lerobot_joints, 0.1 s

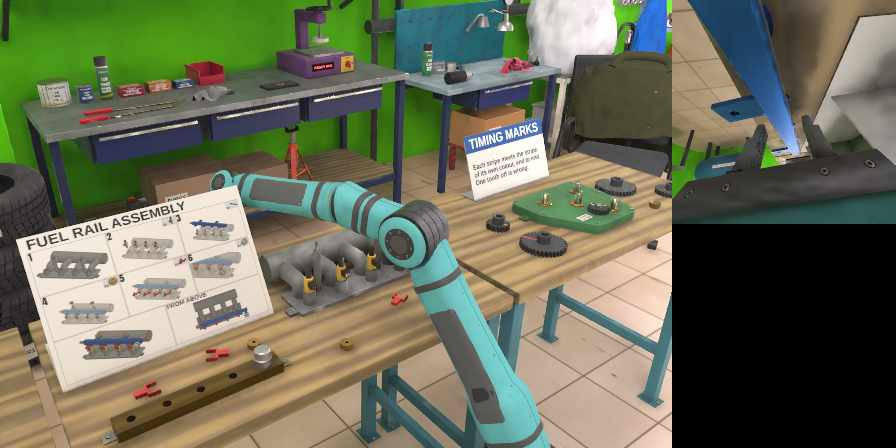R joints -15 27 70 37 78 -87, 888 353 45, -5 60 -80, -100 -8 0, 49. Base. Camera -399 882 816, 71 -55 -44, -62 -78 -2
{"j1.pos": -14.6, "j2.pos": 27.3, "j3.pos": 70.1, "j4.pos": 37.4, "j5.pos": 77.9, "j6.pos": -86.6, "grip.pos": 44, "forward.pos": 0.0, "left.pos": 0.0, "turn_left.pos": 0.0}

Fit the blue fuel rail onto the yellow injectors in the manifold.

{"j1.pos": -15.1, "j2.pos": 27.5, "j3.pos": 70.9, "j4.pos": 37.5, "j5.pos": 76.7, "j6.pos": -86.8, "grip.pos": 44, "forward.pos": 0.1, "left.pos": 0.2, "turn_left.pos": 0.0}
